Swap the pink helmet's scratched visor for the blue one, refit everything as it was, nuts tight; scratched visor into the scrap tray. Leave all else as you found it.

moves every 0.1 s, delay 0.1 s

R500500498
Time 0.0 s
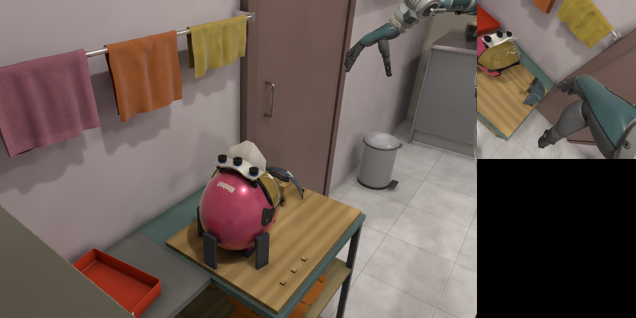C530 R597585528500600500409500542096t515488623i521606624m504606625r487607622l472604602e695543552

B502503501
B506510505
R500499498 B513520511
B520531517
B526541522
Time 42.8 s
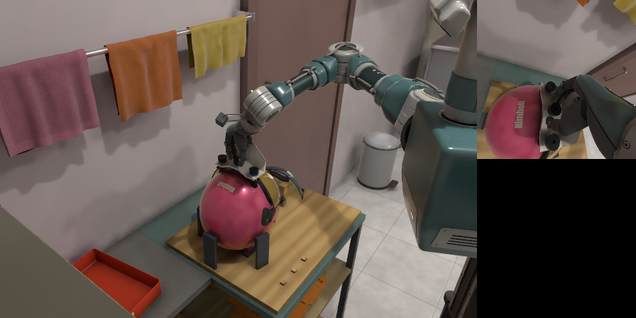C530 R500637487499600500464500593032t515523624i524570626m507570625r490540566l478539560e576576516

hold
R503500500
hold
hold
R500501498t500502500i500497500m499498500
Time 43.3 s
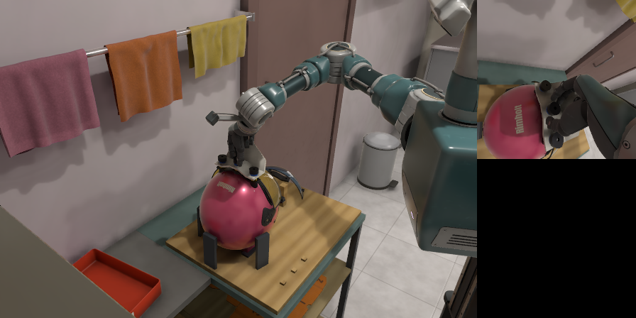C530 R501637487500600500475500597032t515523624i524570626m507570625r490540566l478539560e570575514

R500501498500499500500t500504500i500494500m499495500
R501501499
R501500499500498500500t500504500m500501500
Rt500499500m500499500
R501499498500495500500t500507499i499495499m500496499r500500499l501500499
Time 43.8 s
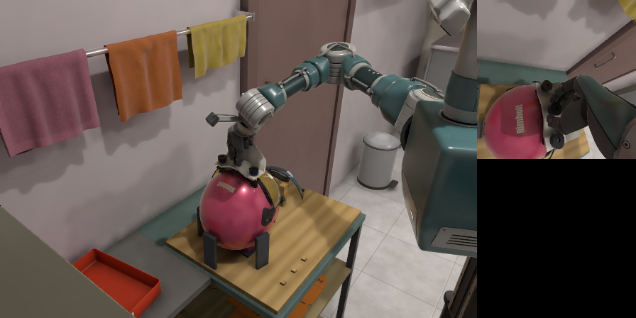C530 R500637487500600500473500596024t515528624i524565626m506568625r490540566l478539560e570575514

R501499498500477500500t501517495i498490497m500490497r500500497l501500497
R502499499500456500500t503527490i498486495m500486494
R504499500500445500500t502517494i499491497m500491497r500500497l501500497
R503499500500444501500t501514496i499493498m500493498r500500497l501501497
R502499499500447501500t500512496
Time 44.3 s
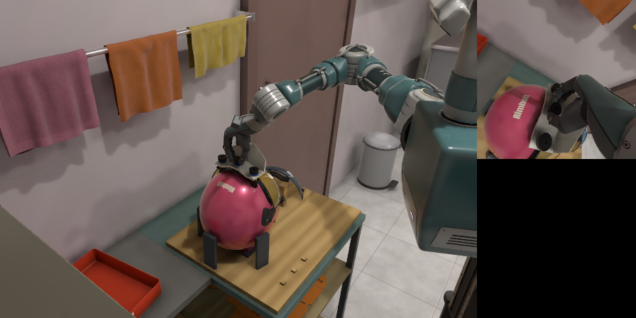C530 R501637487501600500423501564018t516531623i524562625m506565625r490540562l479539556e585577518

R501499499500450501500t500510497i499494498m500494498r500500497l500500498
R501499499500453501500t500507498i499496499m500496498l500500498
R501499500500457501500t500506499r500501497l500500498
R501499500500459501500i499497499m500497499l500501498
R500499500500459501500t500507498
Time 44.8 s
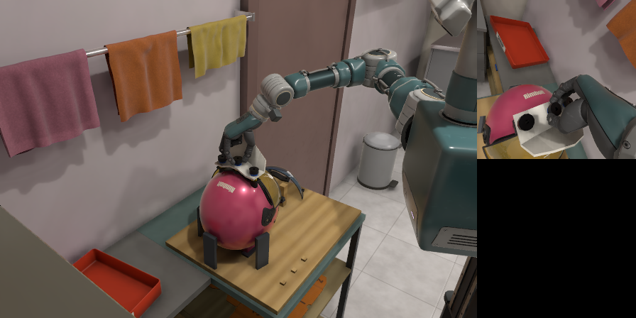C530 R501637487501600500401501486020t516529624i524563625m506565625r490540558l479540552e601581520

R500499500500459500500r500501499l500501499
R500499500500459500500t499510498i500494499m500494499l500501499
R499499500500455500500t499512497i499493498m499493498r499501499
R499499500500451500500i499493498r499501499
R499499500500447500500t498509497i499495498m500495498r500502499
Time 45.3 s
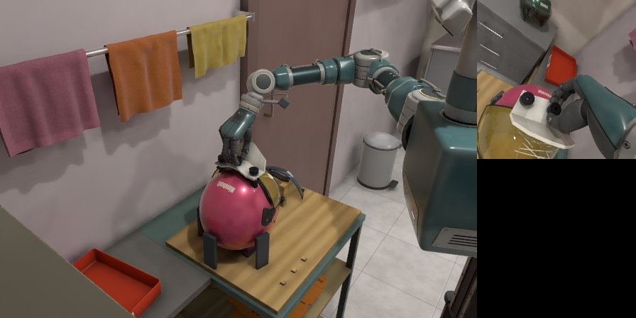C530 R502637488501600501437501422019t516530624i524562625m506565625r490542556l478541551e595581520

R499499499500444500500t498507498i499496499m500497499
R498499499500443500500t498505499i499497500r500501500
R498499499500443499500l500500501
R499499499501443499500
R500500499501443499500t498503499m500497499r500499501
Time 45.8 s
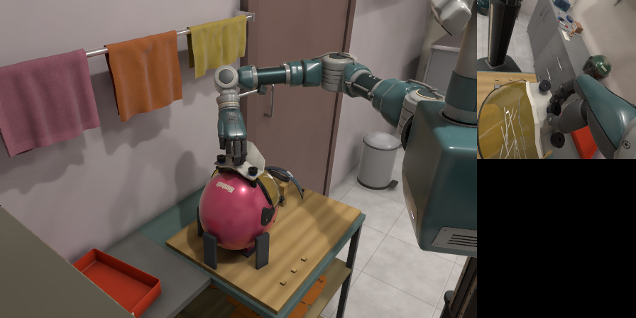C530 R501637488500600500529500404020t516530624i524563626m506565625r490543556l478541551e572582515

R500500499501442499500t498502499i500497499m500497499r500499502l501500502
R500499499501444499500t498501500i500498499m500498499r500499503l501499502
R499499499501461499500t499500500r500499503l501499503
R500499499501482499500t499503499i500497499m500497499
Rt500504499m500496499
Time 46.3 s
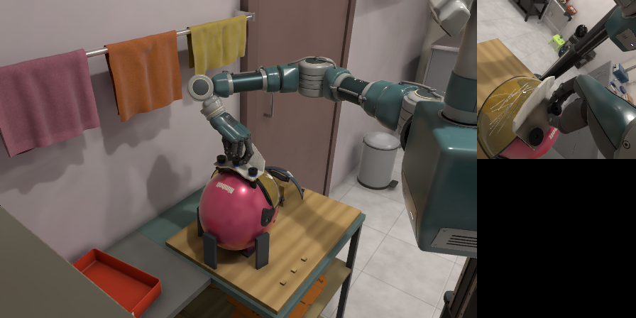C530 R500637488500600500591500458021t514529624i524563625m506567625r490542560l479540554e555583507

Rt500506499i499496499m500495499r500500499l500500499
Rt501507498i499495499m500494498r500501498l500501498
Rr500501497e499496500
Rt501505499i499496499m500495499
R500498499500501501500t500502500i500499500m500498500r500499500
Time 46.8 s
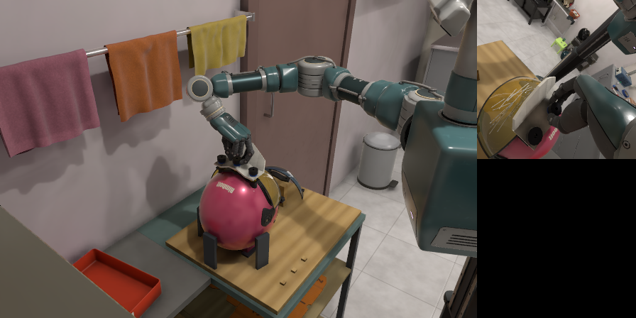C530 R501637488501600500591499460019t515530624i524562626m506566625r490542558l478541553e554582506

R500498499500502501500t500499500i500501500m500501500r500499502l500499501
R501498499500502500500t500499500i500502500m500501500
R501498499500505500500t500498500m500502500
R501499498500522500500t500497500i500502499m500502499
R502499498500542500500t500496500i500504499m500504499
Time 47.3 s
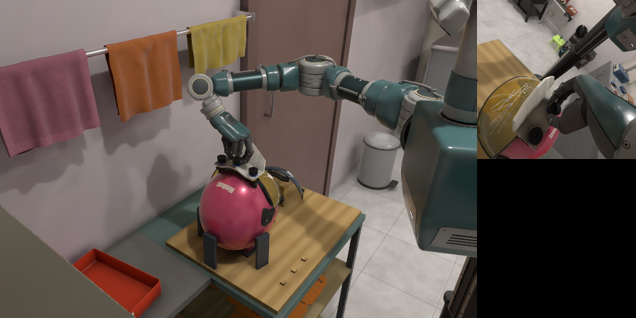C530 R500637488500600500589500454024t515528624i524565626m506569626r490541559l478540554e555582506

R502500499500554500500i500504500
R503499499499557501500m500501500
R502499498499557501500
R502499497500557501500t500499500i500501500m500499500r500500502l501499502
R502499497500557500500m500499500r500498503l501498503
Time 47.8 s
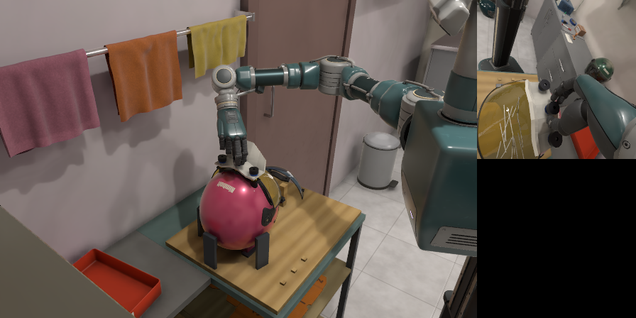C530 R501637488501600501514501401031t514525624i524569625m506572625r490541560l478540554e571584515

R502499497499556501500r500498503
R501499497499555501500t501499500r500499503l500500502
R501499498500553501500l500500502
R501499497500549501500r500500502
R501499497500545501500r500500502l500500502
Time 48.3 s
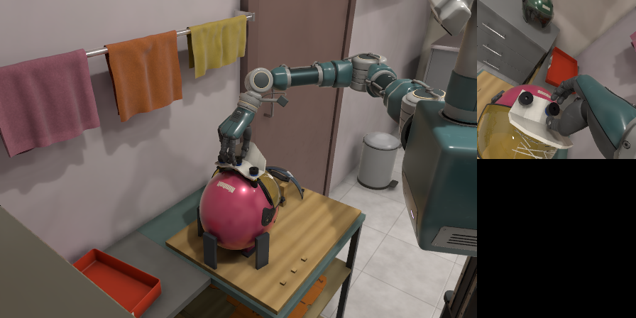C530 R501637488501600501426501432032t515524624i524570625m506571625r490540564l479538558e594584520

R501500497499542501500
R501500497499542501500r500501501
R501500497500542500500
R500499498500543500500
R500499498500546500500
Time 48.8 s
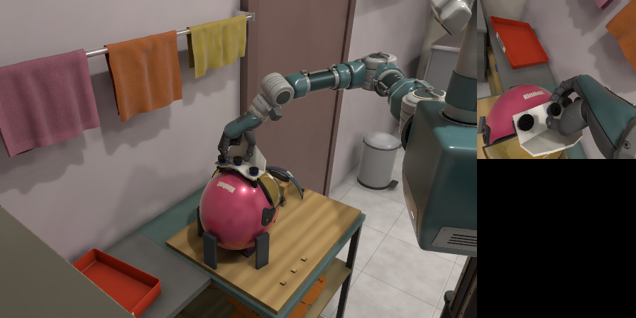C530 R501637487501600500400501501032t515523624i524570625m506571625r490540566l478539560e601583520

R500499499500549500500
R499499499500553500500
R499499499500556500500
R500500498500557500500
R500500498501554500500
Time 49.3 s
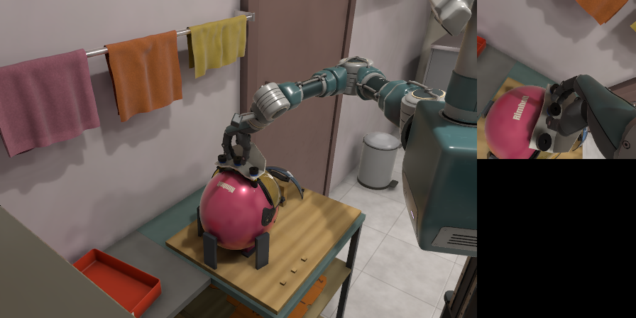C530 R501636487500600500439500579032t515523624i524570625m506571625r490540566l478539560e585586518

R501500498501535499500
hold
R503499500500503499500e497472501
hold
hold
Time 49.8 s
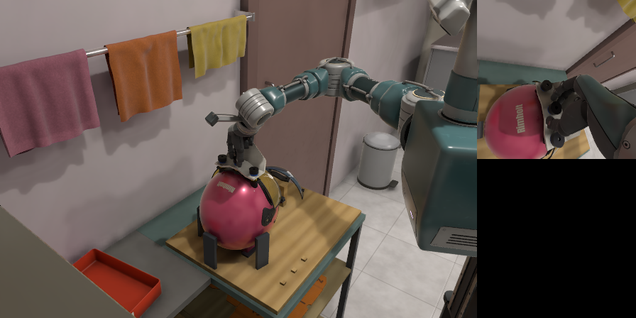C530 R501637487500600501476499597032t515523624i524570625m506571625r490540566l478539560e571585514

hold
hold
hold
hold
R502498499
hold
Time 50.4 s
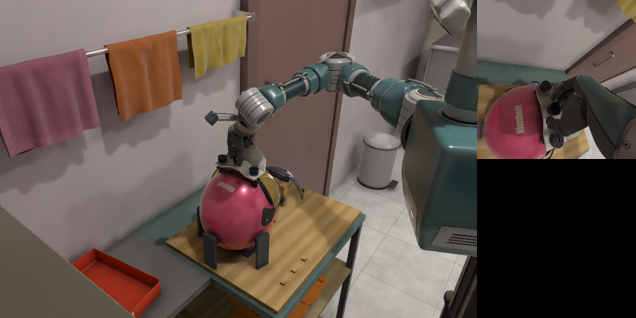C530 R501637487500600500476500597032t515523624i524570625m506571625r490540566l478539560e571582514

R501499499
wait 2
R501500499500499500500t500504500i499495500m500495500
R501501499
R501501499500498500500i500495500m500495500
Rt500503501m500499500
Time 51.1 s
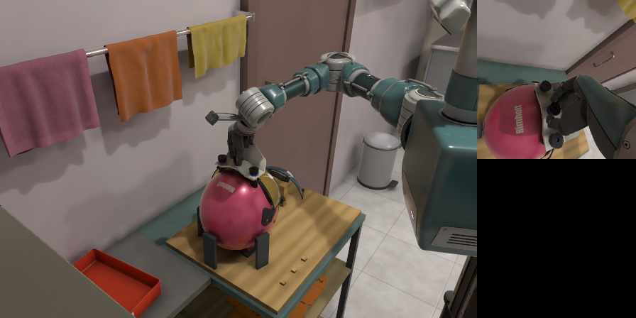C530 R501637488500600500475500597026t515526624i524566625m506567625r490540566l478539560e571582515

R501500498500498500500t500502499i500498499m500498499
R501500498500495500500t501512497i499494498m500494497r500500498l501501498
R501500498500477500500t502520493i498490497m500489496r500500497
R502499498500457500500t502522493i498489497m499488496l501500497
R503499499500446500500t502521492r500500497l500500497
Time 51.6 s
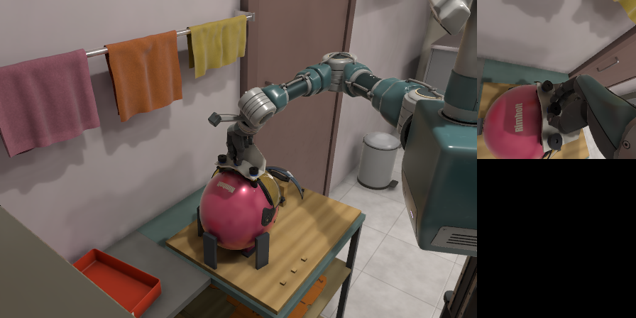C530 R500637487501600500462500592019t516530623i523563625m506565624r490540564l479539558e575582516

R503499500500444501500t501521493i499489497m500488496r500500497
R502499499500446501500t500518494i499490497m500490496l500500498
R501499499500449501500t499515495i499491497m500491497r499500497l501501498
R501499499500453501500t498511497i499494498m500493498l501501498
R501499500500457501500t498507498i499496499m500495498r500501497l500501498
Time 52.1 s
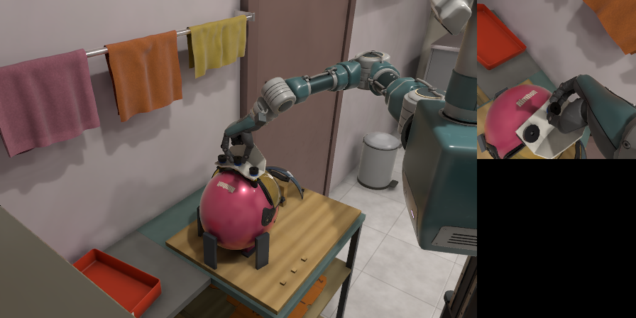C530 R501637488501600500403501524018t517531624i524563625m506565625r490540560l479540554e598582520

R501499500500459501500t498505499i499497500m500496499l500500498
R501499500500459500500t498504499i500498500m500497499r500501498l500501499
R500499500500459500500t499504499r499501499
R500500500500457500500t498503499i500498499
R500499500500454500500t498502499i499499499m500498499r500501501l500500501
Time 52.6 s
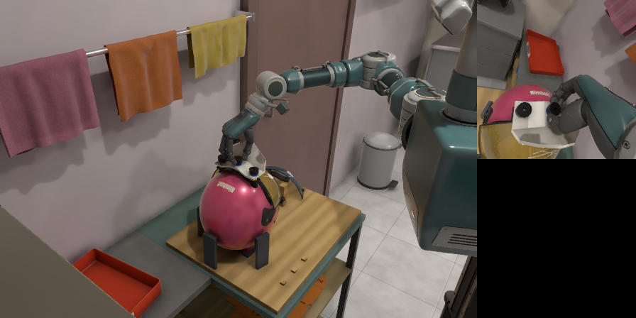C530 R501637488501600501412501452020t516529624i524563626m506565625r490542557l479541552e600582520

R500499500500450500500t498503499r500500502l500499502
R499499500500446500500t499506499i499497499m500496499r500500501
R499499500500444500500t499511497i499494498m500493498l501500500
R499499499500443499500t499516496i499491498m500491497r500501499l500501499
R499499499500443499500t499514496r500501498l500501498
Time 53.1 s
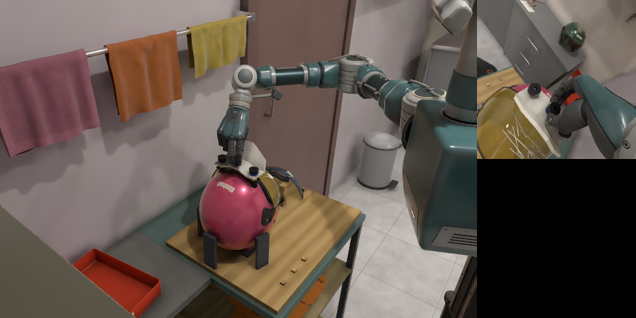C530 R501637488500600501482501402020t516530624i524564625m506565625r490542558l478541553e582585518

R499499499501442499500t499512496i499492498e448483482
R499499499501442499500t498509497i499494498m499493497
R499499500501443500500t498507498i499495498m499495498r500501499
R500500499500446499500t498506499i499496499
R500499499501463499500i499495499
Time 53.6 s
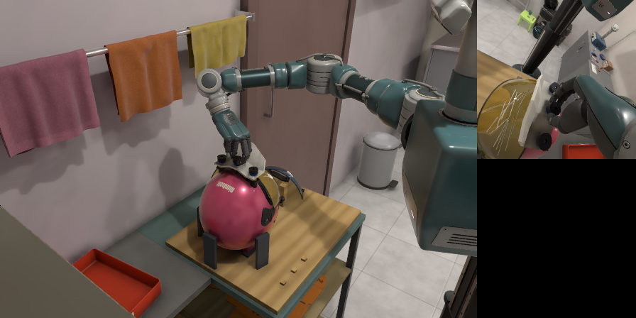C530 R501637488500600500573500432019t515530624i524563625m506565625r490543556l478542551e559582509

R500499499t500509498i499494499m500493498
R500499499501496500500t500508498
Rt500506498i499496498m500494498
R500499499t500504499i499497499m500495499
Rt500503499m500496499
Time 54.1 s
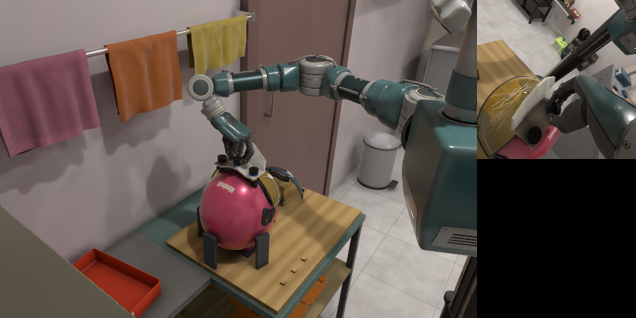C530 R501637489500600500592500460020t514530624i524563625m506566625r490543556l478542551e555582506

R500498499501501500500t500501500i500499500m500498500e498496500
R500497499500502500500t500499500i501500500m500500499
R500498499500503500500i500501500m500501500
R501498499500506500500t500498500i500501500m500501499
R501498498501522500500t500497500i500502500m500501500
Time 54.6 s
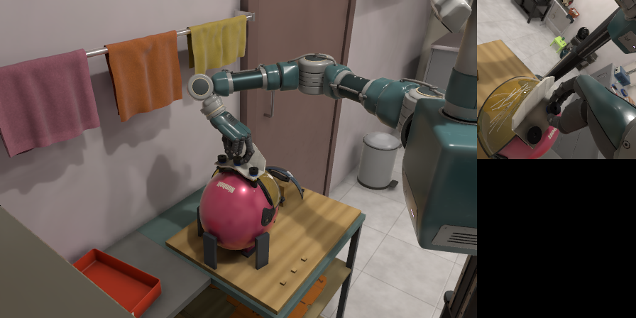C530 R501637489500600500591500458023t514529624i524565626m506568626r490543556l478542551e555581506

R502499498500542500500t500496500i500503500m500503500
R502499498500554500500i500503500m500503500
R502499499499557500500
R502499498499557501500t500499500i500502500m500499500r500499502l500500501
R502499497500557501500r500498503
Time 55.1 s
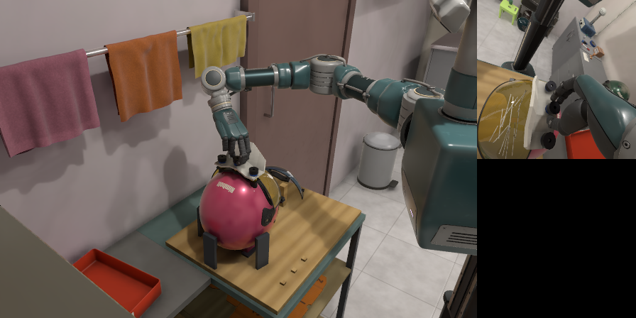C530 R501636489501600501543500410031t514525624i524569626m506572626r490543556l478542551e566583513

R502499497500557501500t501499501r500497504l501498505
R502499497499557501500r500499505l501499503
R502499498499555501500
R501499498499553501500r500500504l501498503
R501499497500549501500r500500502
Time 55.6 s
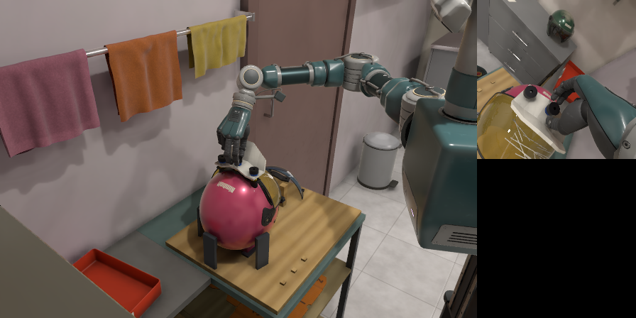C530 R501636488501600501447501415032t515524625i524571626m506570626r490541562l479540555e591583519

R501499497500545501500r500500502
R501499497499542501500r500500502l500500501
R501500497499542500500
R501500497499542500500l500501501
R500499498500544500500
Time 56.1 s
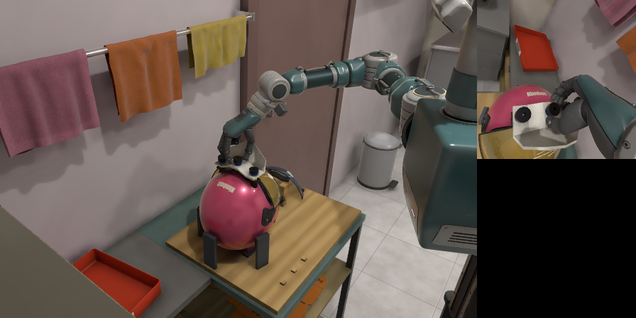C530 R501636488501600500402501478032t515524625i524571626m506570626r490541566l479538559e602582520

R500499498500546500500
R499499498500549500500
R499499499500553500500
R499499499500556500500
R500500499500557500500e444487490
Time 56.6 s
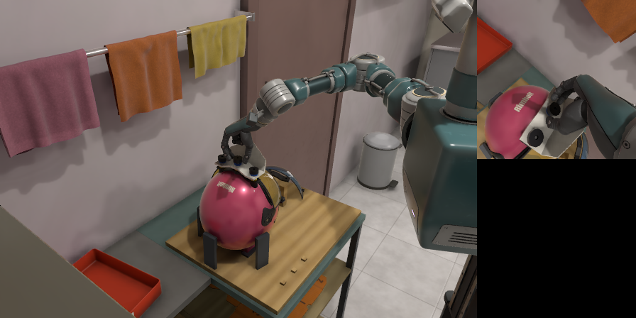C530 R501636488500600500418501558032t515524625i524571626m506570626r490541566l479539559e591584519

R500500499501553499500
R501497500502535499500
hold
R503499499500503499500
hold
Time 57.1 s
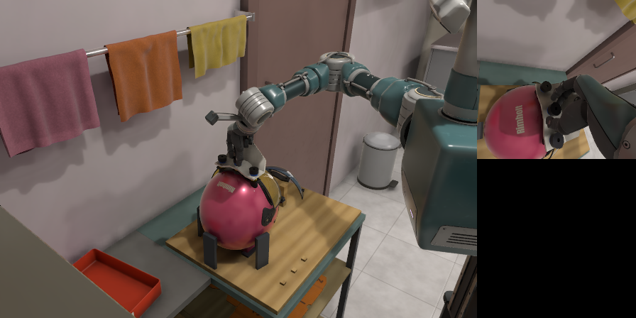C530 R500636487500600501475499597032t515524625i524571626m506570626r490541566l479539559e571581515

hold
hold
hold
R501501499t500506500i500494500m500494500
R501501499500499500500
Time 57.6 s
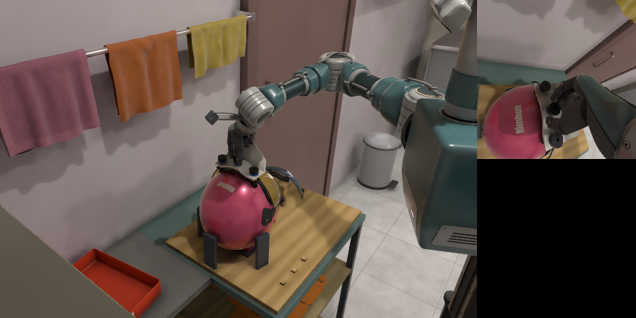C530 R501636487500600500476500597032t515524625i524571626m506570626r490541566l479539559e571581514

R501501499t500505500i499494500m500494500
R501500498500498500500t500504498i499499499m500498498r500500499
R501500498500498500500t501509497i499497499m500496498r500500497l500501498
R501500498500494500500t501513496i499496498m500494497l501500497
R501500499500476500500t501509498m500495498r500500497l501500497
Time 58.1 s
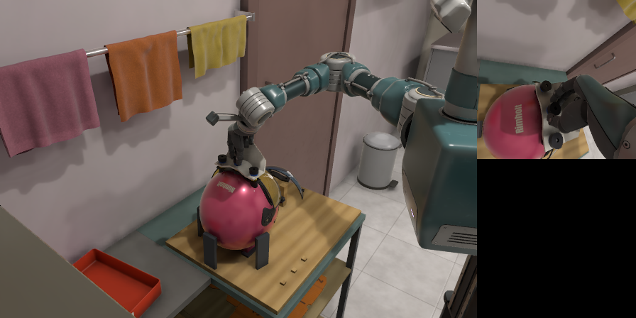C530 R501637488501600500473500596021t515530624i523565625m506567625r490541565l479539559e571582515

R501499499500456500500t500511497i500495499m500493498r500500497l501500498
R503499500500445501500t500512497i500495499r500500497l500500498
R502499500500443501500t500514496i500494499m500493498r500500497l500500498
R501499499500446501500t500516495i499494498m500492497r500500497l500500498
R501499499500450501500t500516495i499493498m500491497l500501498
